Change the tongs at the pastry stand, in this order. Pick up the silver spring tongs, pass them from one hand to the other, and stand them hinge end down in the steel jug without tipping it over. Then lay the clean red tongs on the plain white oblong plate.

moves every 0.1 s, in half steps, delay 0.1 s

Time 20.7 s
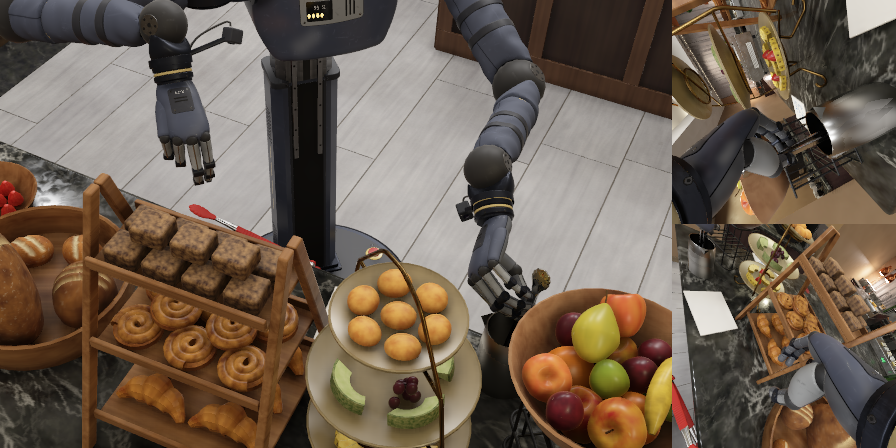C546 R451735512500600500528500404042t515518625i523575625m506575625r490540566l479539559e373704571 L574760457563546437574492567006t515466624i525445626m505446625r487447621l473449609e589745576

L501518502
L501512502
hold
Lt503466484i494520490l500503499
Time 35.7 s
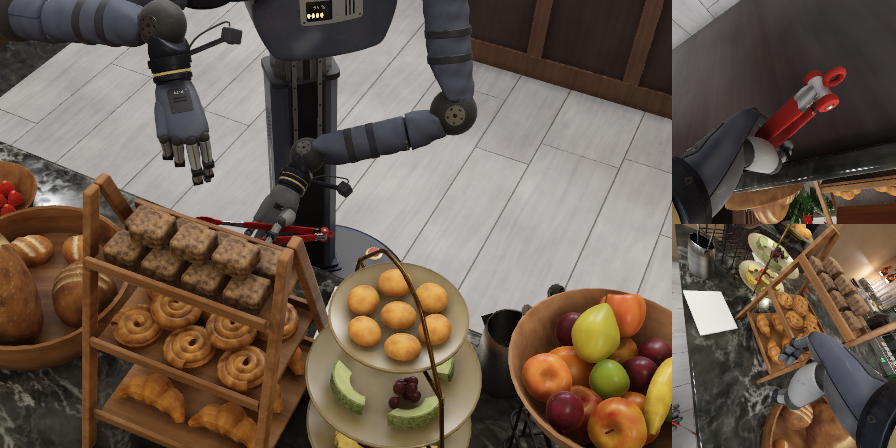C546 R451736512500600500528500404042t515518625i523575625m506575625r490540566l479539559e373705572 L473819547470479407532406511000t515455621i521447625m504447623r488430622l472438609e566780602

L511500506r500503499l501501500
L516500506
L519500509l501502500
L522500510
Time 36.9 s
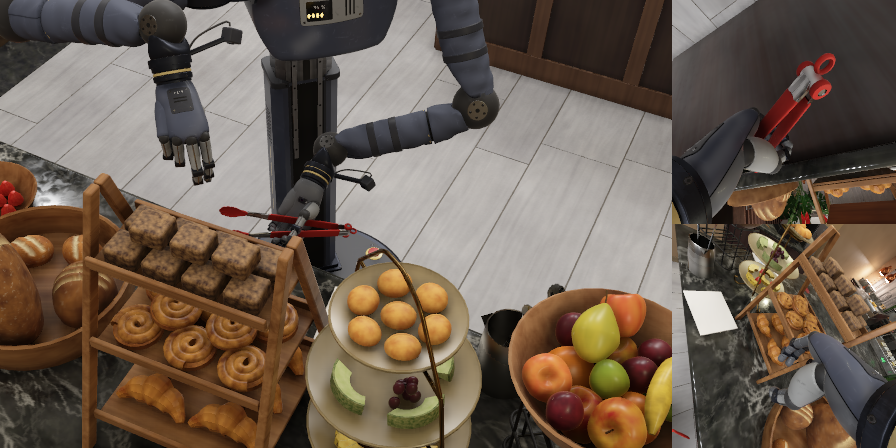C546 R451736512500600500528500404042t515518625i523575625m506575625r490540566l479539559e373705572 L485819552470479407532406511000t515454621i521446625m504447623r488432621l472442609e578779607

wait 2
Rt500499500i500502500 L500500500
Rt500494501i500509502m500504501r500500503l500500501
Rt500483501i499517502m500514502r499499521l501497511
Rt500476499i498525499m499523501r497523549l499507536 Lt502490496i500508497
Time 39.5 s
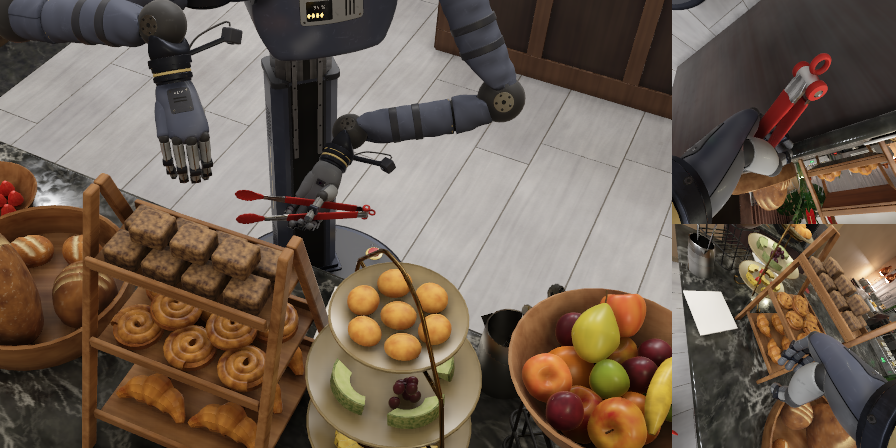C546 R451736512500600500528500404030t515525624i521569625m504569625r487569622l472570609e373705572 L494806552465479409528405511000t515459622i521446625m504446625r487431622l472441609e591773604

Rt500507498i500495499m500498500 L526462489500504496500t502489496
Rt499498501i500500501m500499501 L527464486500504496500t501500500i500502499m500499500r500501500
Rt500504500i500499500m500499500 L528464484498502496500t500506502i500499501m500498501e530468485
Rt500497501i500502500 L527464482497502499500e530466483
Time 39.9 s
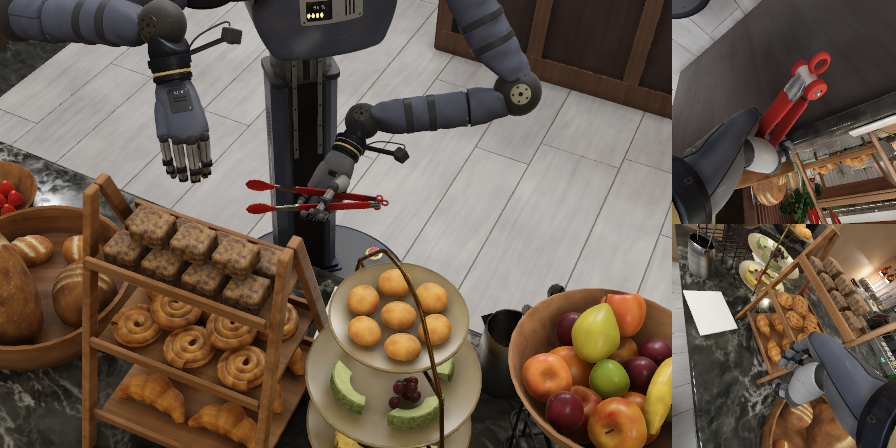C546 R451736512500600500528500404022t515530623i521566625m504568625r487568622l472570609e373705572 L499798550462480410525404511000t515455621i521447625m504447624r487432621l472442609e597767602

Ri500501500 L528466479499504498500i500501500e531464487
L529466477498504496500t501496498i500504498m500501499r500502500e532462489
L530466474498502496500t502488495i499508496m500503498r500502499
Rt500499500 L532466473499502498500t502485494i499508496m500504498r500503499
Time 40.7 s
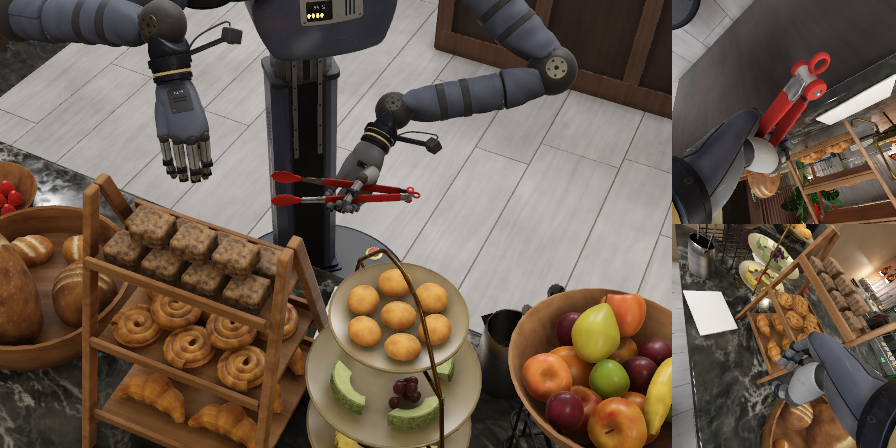C546 R451736512500600500528500404026t515526624i521567625m504568625r487568622l472570609e373705572 L512783540456480412522403512000t514456622i522447625m504447624r488433621l472443609e611750597

R502502499 L523476468500502496500t501500500i500501500
R508504499500502500500 L519480464t501492497i500505498m500502499r500503499
R514506496500504500500 L518484460499502498500t502485494i499509496m501504498r500503499
R522510495500506500500 L512488458t502486495i499509497
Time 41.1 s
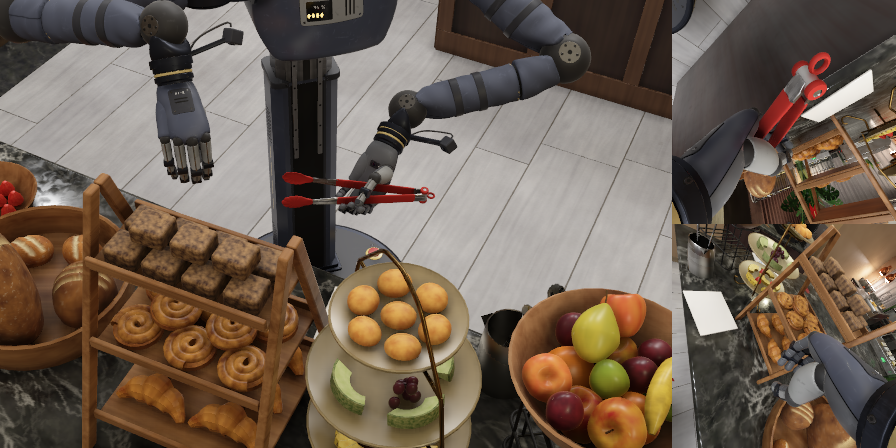C546 R452736512500600500528500404026t515526624i521567625m504568625r487568622l472570609e374704571 L517778533455481413519403512000t515458622i521447625m504446624r488433622l472442609e614742596

R529514492499508498500 L509490455499502498500t501494499i499504499m500501500
R535520490499510498500 L506494452t500504502i500500501m500498501r500501500
R541522489499510498500 L502498449t500505501l500499500
R547526487499512498500 L501500447
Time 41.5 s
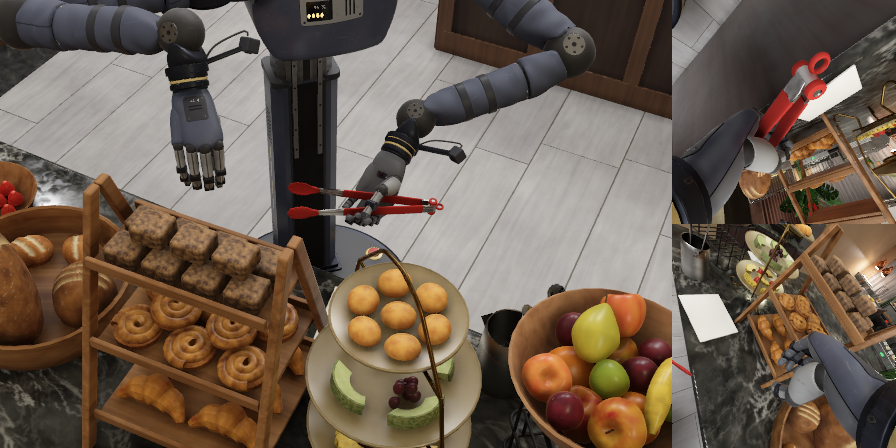C546 R459740510501600500521500402026t515526624i521567625m504568625r487568622l472570609e379704562 L519776522453480414519403512000t515457622i521446626m504447624r488433622l472443609e614737591

R550528485501514497500 L502502449502502499500t501500500i500502499
R553528486502514499500 L502502449t502491497i499506497m500502499r500502499
R555526485500514500500 L502500449499500498500t502484494i499509496m500504498r500503499l501500500
R555528485499514498500 L502500449499500498500t502487495i499507497
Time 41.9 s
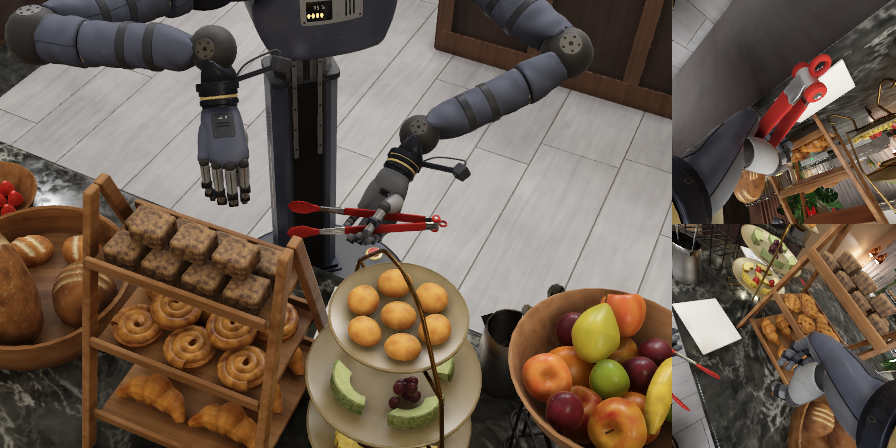C546 R468745507502600500513500401026t515526624i521567625m504568625r487568622l472570609e386704553 L519777512452481414518402512000t515458622i521448625m504446624r488433622l472442609e612735588

R553528486499514498500 L500500450t501498499i500503499m500500501r500501500
R551528487499514498500 L500500450t501504501i500499500m500498501l500499500
R552528484499514498500e556502459 L500500450502502499500
R552528484499514498500 L502500449499502498500m500499500
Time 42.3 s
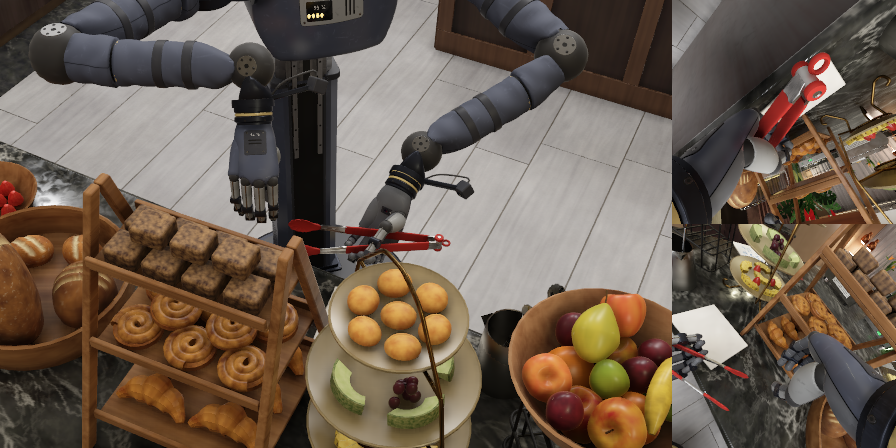C546 R482752503503600500501500400026t515526624i521567625m504568625r487568622l472570609e401706541 L520777499452481414518402512000t515458622i521447625m504447625r488433622l472442609e607732582

R553528486499512498500 L502500449t501496499i500503499m500501500
R551528487499512498500 L501500452t502488496i500507498m500503499r500502499l501500500
R548526486499514498500 L500498454502500499500t502485494i499509496m500504498r500503499
R545524488499512498500 L501500461t501493498i499506498m500502499r500502500
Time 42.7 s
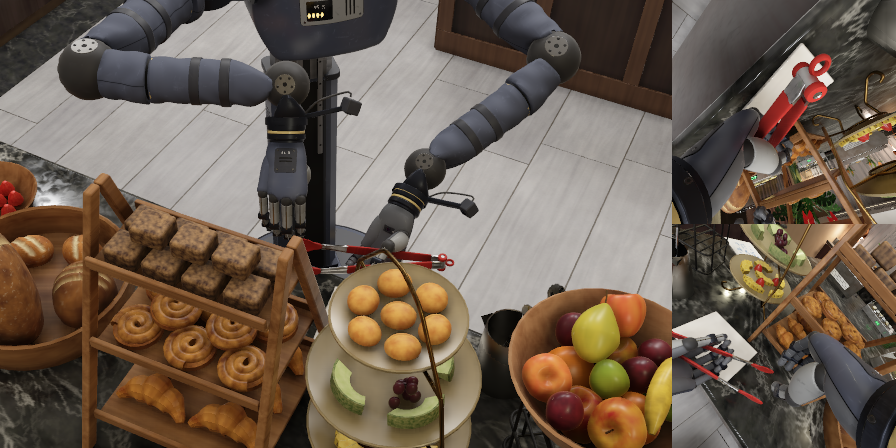C546 R492757501504600500492500400026t515526624i521567625m504568625r487568622l472570609e410708535 L520777489451480415517402513000t515456622i522447625m504447624r488433622l472442609e603731578

R539520490499510498500 L501500467501502497500t500503501i500501500m500499501r500501500l501499500
R532516493499508498500 L502500473t500505501i500500501
R524512496500506500500 L501498478i500501500
R514508498500504500500 L500500489t501500500i500502499l500499500
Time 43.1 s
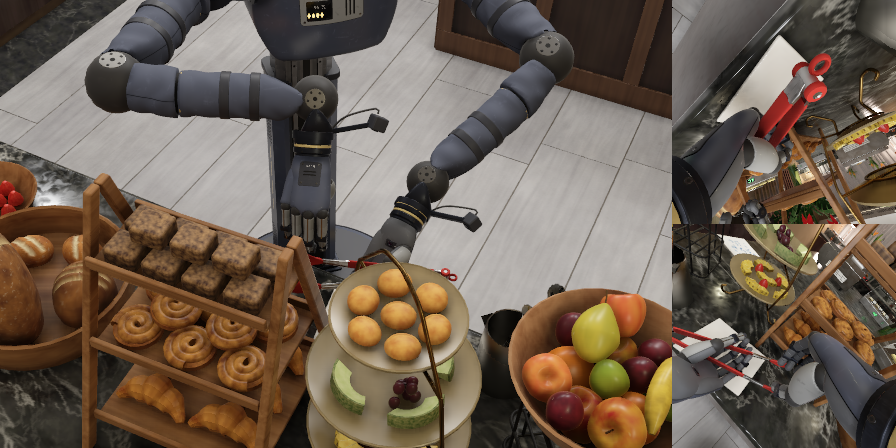C546 R500762498505600499484500401026t515526624i521567625m504568625r487568622l472570609e421710531 L520777481450482415516402512000t514457622i522446626m504447625r488433622l472442609e599729575

Lt502491497i499505497m500502498r500502499
R500500500 Lt502484494i499509496m500504498r500503499
Lt502487495i499507497m500503498
Lt501498499i500503499m500500501r500501500
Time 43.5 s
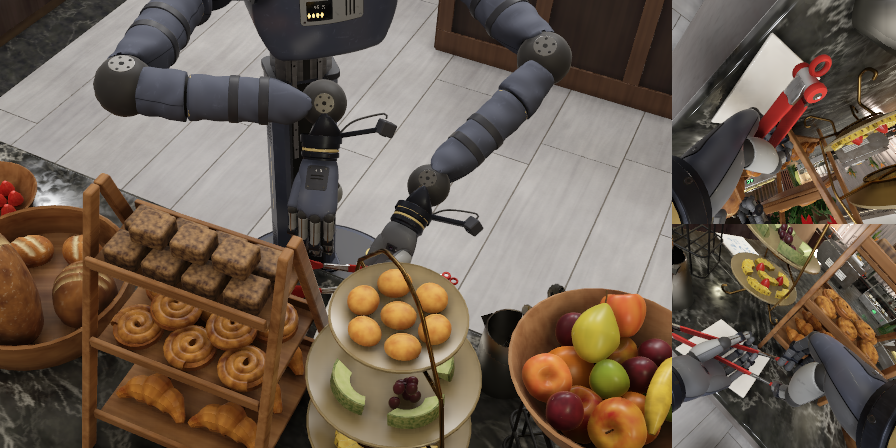C546 R502763498505600499482500402026t515526624i521567625m504568625r487568622l472570609e423711530 L520777480450482415516402512000t514455622i521448625m504448624r488434621l472441609e598728574

L500500500t501505501i500500501m500498500l501499501
Lm500499500
L500502500i500501500m500499500r500501500
Lt501495499i500503498m500501500l501500500
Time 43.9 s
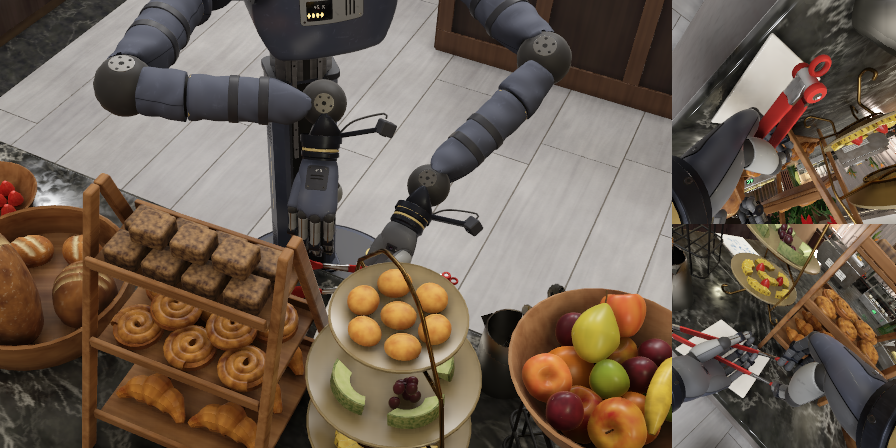C546 R502763498505600499482500402026t515526624i521567625m504568625r487568622l472570609e423711530 L520777480450482415516402512000t515459622i521447626m504447624r488433622l472441609e598728574

Lt502487496i499507497m500503499r500503499l501501500
Lt502485494i499508496m500504498
Lt502486495i499509496m500503499
Lt502488495l501501500
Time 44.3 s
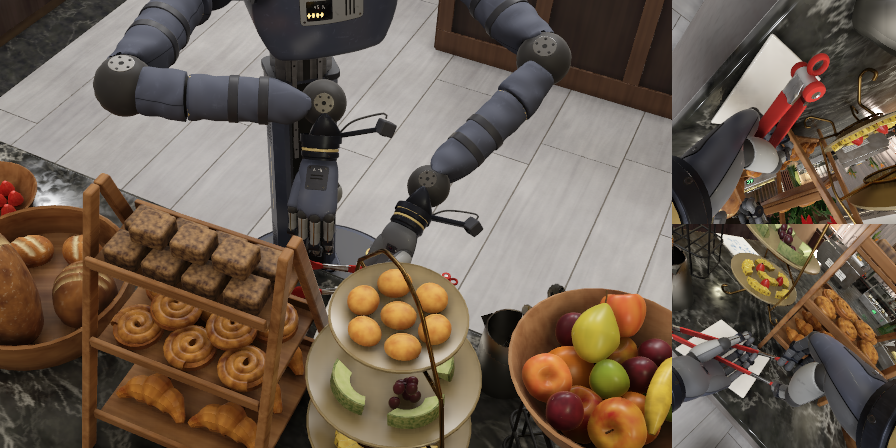C546 R502763498505600499482500402026t515526624i521567625m504568625r487568622l472570609e423711530 L520778480450482415516402512000t515455621i521447625m504448624r488434622l472442609e598729574

R504502500500502500500 L499498498
R506502499 L500498496
Lt502494498i498506497m500501499
L500500500t501504501i499501500m500499500r500501500
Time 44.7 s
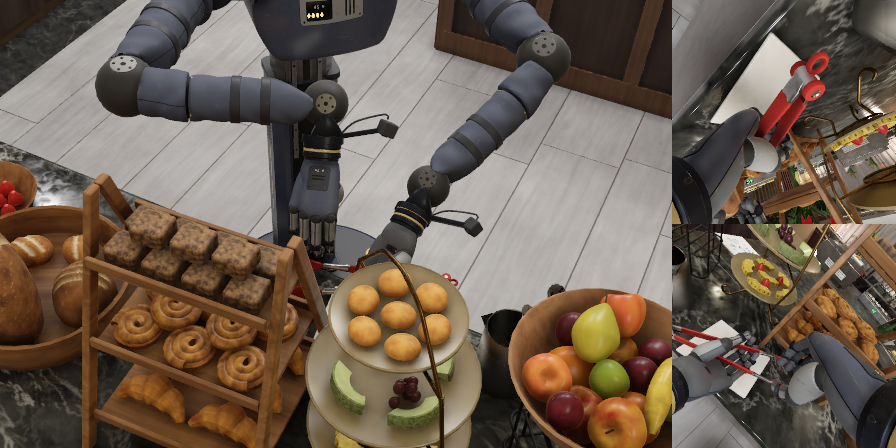C546 R503763498505600499482500402026t515526624i521567625m504568625r487568622l472570609e424711530 L520778479450482415516402512000t514454621i522447625m504448624r488434621l472443609e597728574

R500500500 Lt501505501i500501500r499500500
Li500501500m500499501r500501500
Lr500501500
Lt501495499i500504499m500501500
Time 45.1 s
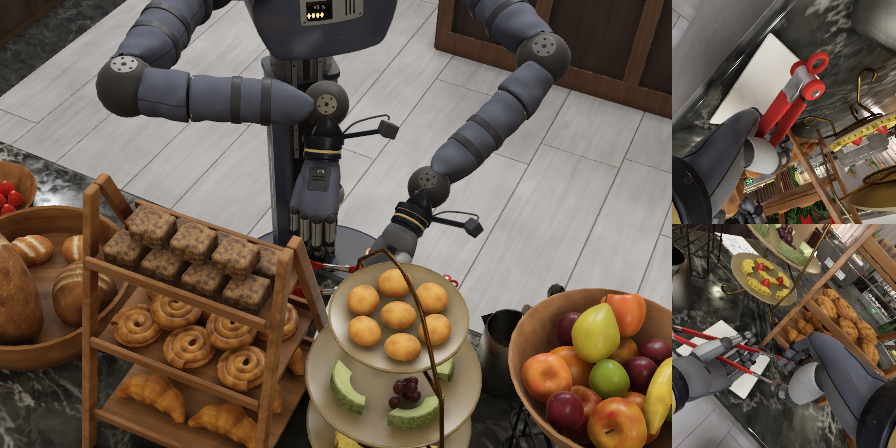C546 R503763497505600499482500402026t515526624i521567625m504568625r487568622l472570609e424711530 L520778479450482415516402512000t515458622i521447625m504447624r487434622l472443609e597728574

Lt502487496i499508497m501503498r500503499
Lt502484494i499510496m501504498l500501500
Lt501492496i499506497m500502499
R501504502 Lt501502500i500501499m500499500r500501500
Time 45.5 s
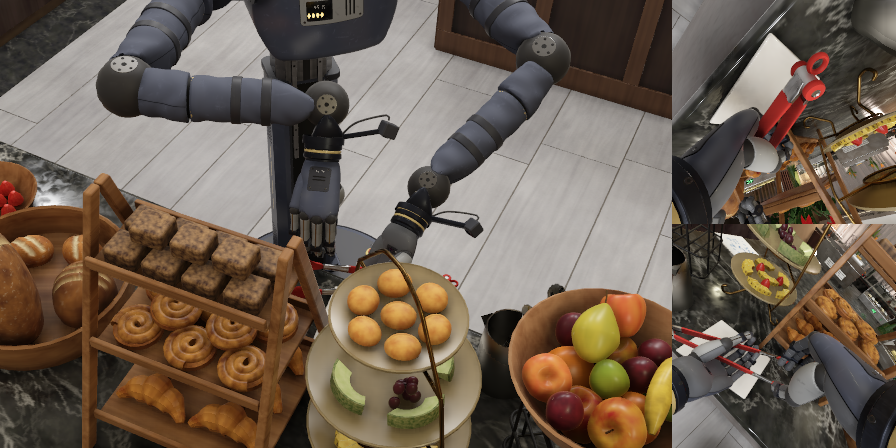C546 R503764497505600499482500402026t515526624i521567625m504568625r487568622l472570609e424711530 L520778479450482415516402512000t514455622i521448625m504448624r488435622l472443609e597728574

R503512501498498501500 Lt501504501i500501500m500499501
R506524499 Li500501500
R508534499496496500500 Li500501500l501501500
R508540499496496500500 Lt501495498i500503498m500501499r500502499
